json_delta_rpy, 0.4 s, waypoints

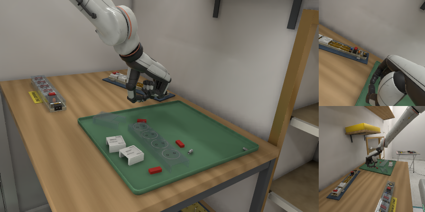R 606 -59 39, -1 17 -98, 100 9 0, 0, tips 24 55 155, 26 78 157, 9 63 93, -14 59 83, -30 58 75. Camera 207 -762 365, 51 77 -38, 85 -53 8

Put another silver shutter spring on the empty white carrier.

{"arm": {"position": {"x": -0.1, "y": 0.3, "z": 2.8}, "rotation": {"roll": 0.1, "pitch": 0.2, "yaw": 0.1}, "thumb": {"thumb_x": 0.2, "thumb_y": 3.7, "thumb_z": -1.2}, "index": {"index_x": 0.2, "index_y": -2.5, "index_z": -1.6}, "middle": {"middle_x": -0.1, "middle_y": -0.5, "middle_z": 0.3}, "ring": {"ring_x": 0.5, "ring_y": -1.1, "ring_z": 0.8}, "little": {"little_x": 0.7, "little_y": -0.3, "little_z": 0.6}}}
